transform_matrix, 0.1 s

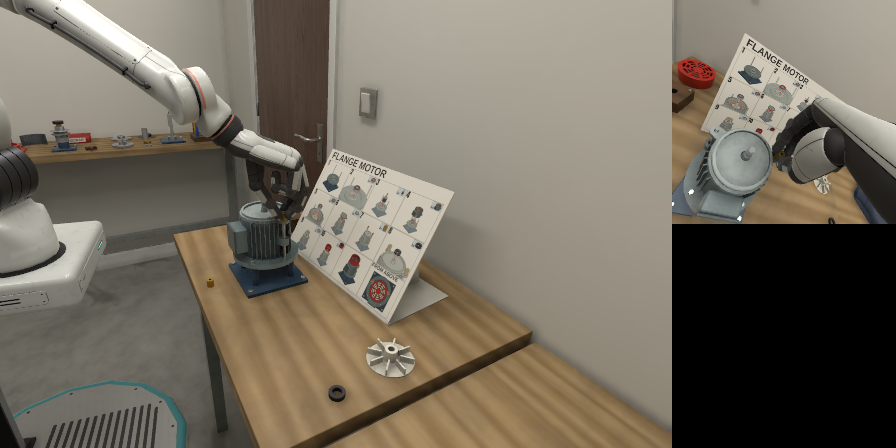R 604 -116 194, 11 1 -99, 99 3 11, 0, tips 15 56 175, 34 75 176, 8 79 179, -14 61 79, -31 59 72. Base. Camera 459 -889 512, 30 86 -41, 95 -32 3
matrix: -0.029 0.993 0.115 0.604 1.000 0.029 0.005 -0.116 0.002 0.115 -0.993 0.194; gripper: 0.000; thumb: 0.015 0.056 0.175; index: 0.034 0.075 0.176; middle: 0.008 0.079 0.179; ring: -0.014 0.061 0.079; little: -0.031 0.059 0.072
base: 0.000 0.000 0.000

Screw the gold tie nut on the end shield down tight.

matrix: -0.028 0.993 0.114 0.604 1.000 0.027 0.004 -0.116 0.001 0.114 -0.993 0.193; gripper: 0.002; thumb: 0.015 0.054 0.175; index: 0.034 0.076 0.176; middle: 0.008 0.081 0.179; ring: -0.014 0.062 0.079
